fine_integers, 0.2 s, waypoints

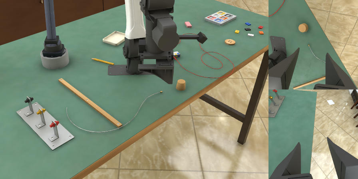R 322 -355 116, 56 53 -63, 79 -59 20, 75. L 228 400 96, -10 5 -99, 99 -9 -10, 75. Camera 991 253 604, -80 4 -60, 4 100 1
32155,-35497,11644,-23216,-13026,-12219,7500,22835,39956,9633,-22459,-20444,537,7453

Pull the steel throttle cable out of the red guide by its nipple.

32155,-35495,11643,-23215,-13027,-12218,7500,22028,39790,10633,-22387,-20295,953,7414
